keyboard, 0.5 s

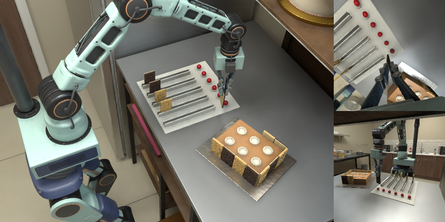R 219 1019 959, 1 100 -4, 100 -1 5, 7. Base. Camera 1140, 0 77 64, 100 -1 0

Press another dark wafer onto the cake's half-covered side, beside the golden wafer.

> d88 f16 s89 k2 q29 l1
